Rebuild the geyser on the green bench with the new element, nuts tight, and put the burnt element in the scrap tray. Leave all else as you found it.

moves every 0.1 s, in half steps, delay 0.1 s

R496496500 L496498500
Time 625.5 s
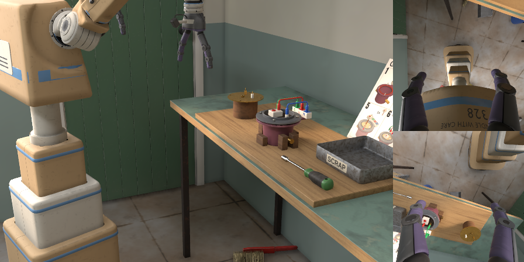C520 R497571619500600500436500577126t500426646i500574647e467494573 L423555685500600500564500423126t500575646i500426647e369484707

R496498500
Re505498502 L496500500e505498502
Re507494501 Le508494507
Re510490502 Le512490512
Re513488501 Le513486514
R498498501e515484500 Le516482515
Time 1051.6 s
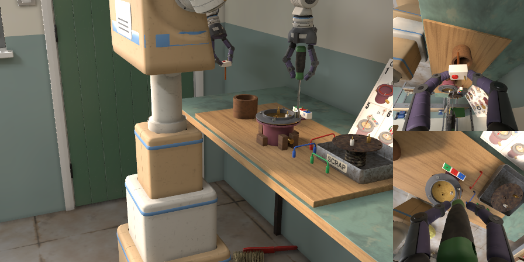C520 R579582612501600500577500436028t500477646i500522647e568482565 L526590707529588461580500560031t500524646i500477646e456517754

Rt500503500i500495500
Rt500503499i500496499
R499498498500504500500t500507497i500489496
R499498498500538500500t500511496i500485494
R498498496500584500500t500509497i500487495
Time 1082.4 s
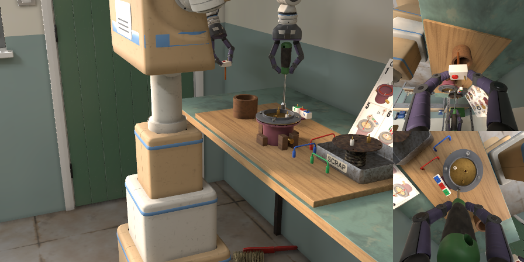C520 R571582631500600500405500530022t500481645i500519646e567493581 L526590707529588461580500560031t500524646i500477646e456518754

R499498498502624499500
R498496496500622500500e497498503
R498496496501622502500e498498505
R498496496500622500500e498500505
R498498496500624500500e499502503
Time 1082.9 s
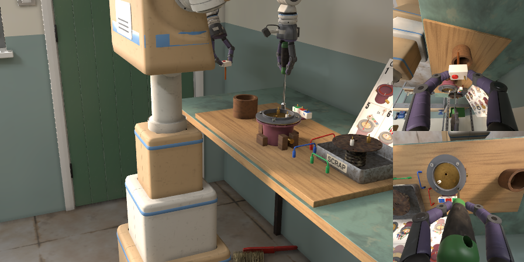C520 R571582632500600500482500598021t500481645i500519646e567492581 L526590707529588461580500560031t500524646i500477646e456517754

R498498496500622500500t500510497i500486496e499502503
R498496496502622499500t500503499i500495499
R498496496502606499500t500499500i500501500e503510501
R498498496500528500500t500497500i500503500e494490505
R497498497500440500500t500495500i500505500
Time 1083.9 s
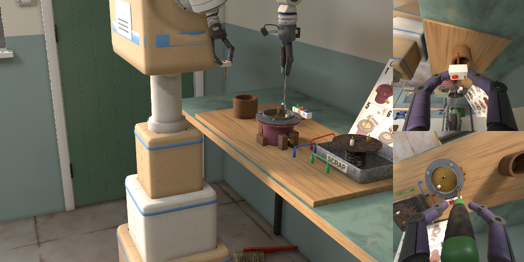C520 R571582632500600500484500599039t500471646i500528646e566489581 L526590707529588461580500560031t500524646i500477646e456518754

R497498497500378500500e483476512
R498498496500378500500
R498496496500380500500
R498498496500378500500
R498496496502378499500e492492506
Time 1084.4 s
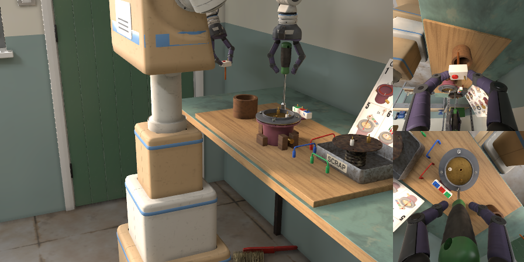C520 R571582632500600500405500533039t500471646i500528646e562483583 L526590707529588461580500560031t500524646i500477646e456517754

R498498496502378499500
R498498496500376500500e499502503
R498498496499378498500e502506504
R499498498500380500500e501504502
R498496496500378500500e499502503
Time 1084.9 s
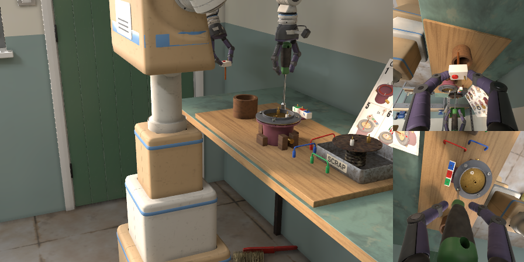C520 R571582632500600500426500432039t500471646i500528646e561481584 L526590707529588461580500560031t500524646i500477646e456517754

R498496496500378500500e501504502
R497498497500378500500
R498498496500378500500e498500505
R498498496502378499500e503504501
R499498498502378499500t500505500i500495500e503506501
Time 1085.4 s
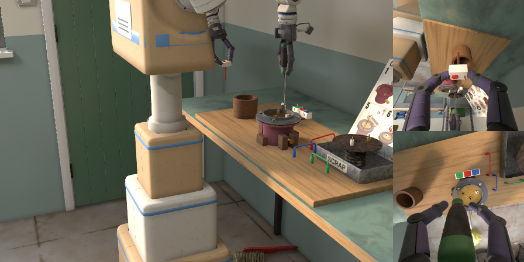C520 R571582632500600500525500403039t500471646i500528646e560481584 L526590707529588461580500560031t500524646i500477646e456517754

R498498496500378500500e499504503
R498496496500386500500e502506504
R498496496500426500500t500505500i500495500
R498498496500470500500i500495500
Rt500504500
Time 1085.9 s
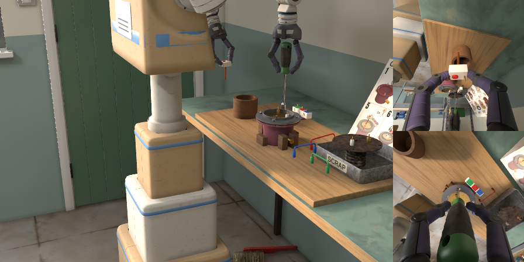C520 R571582632500600500590500456027t500478646i500522646e561481584 L526590707529588461580500560031t500524646i500477646e456517754

Rt500499500i500499500
R498498496502508499500t500504499i500493498
R499498498502548499500t500510497i500486495
R498498496500592500500t500514495i500481493
R498498496500616500500
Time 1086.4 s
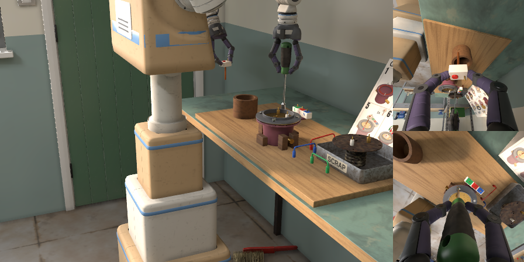C520 R571582632500600500579500438022t500480646i500519646e561482583 L526590707529588461580500560031t500524646i500477646e456517754

R498498496500620500500t500513495i500481493
R498498496500624500500
R498498496500622500500
R497498497502622499500
R497498497500624500500
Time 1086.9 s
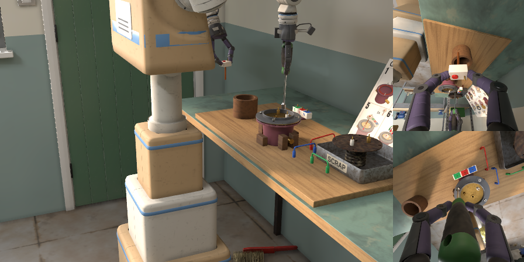C520 R571582632500600500483500401021t500481646i500519646e565488581 L526590707529588461580500560031t500524646i500477646e456517754

R498498496500622500500
R499498498500624500500e502512504
R498498496500620500500e499504503
R497498497500620500500e497498503
R498498496502620499500
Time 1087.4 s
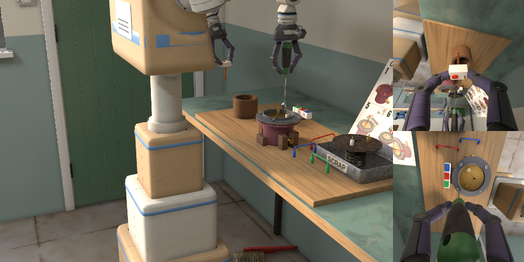C520 R571582632500600500405500468021t500481646i500519646e567492581 L526590707529588461580500560031t500524646i500477646e456518754

R498498496502620499500e500504504
R499498498501624502500e498500505
R498498496501622502500e496498506
R498498496500624500500e497498503
R498498496500620500500e499502503
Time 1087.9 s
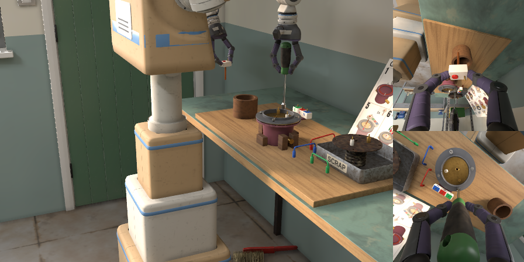C520 R571582632500600500427500568021t500481646i500519646e567493581 L526590707529588461580500560031t500524646i500477646e456517754

R498498496500622500500e498500505
R498498496502624499500e499502503
R498498496502624499500e499500503
R498498496501622502500t500510497i500486495e501506502
R498496496501622502500t500503499i500495499e500504504
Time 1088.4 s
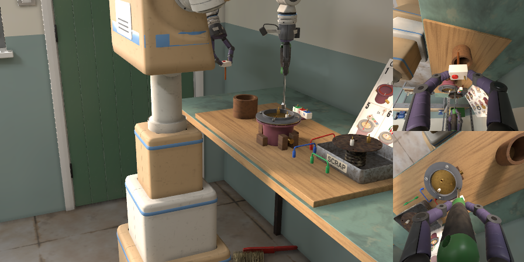C520 R571582632501600500526500597021t500481646i500519646e567492581 L526590707529588461580500560031t500524646i500477646e456518754

R498498496500606500500t500499500i500501500
R498498496500526500500t500497500i500503500
R498498496500440500500t500495500i500505500
R498498496500390500500t500492500i500508500
R497498497500382500500t500494500
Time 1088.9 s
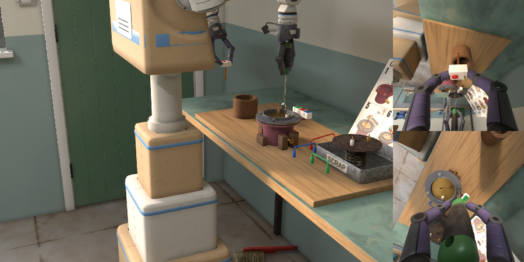C520 R571582632500600500548500588030t500476646i500523646e567493581 L526590707529588461580500560031t500524646i500477646e456517754

R498498496500380500500t500497500i500504500
R498496496502378499500e487476506
R498496496500378500500
R498498496500378500500
R498498496500380500500
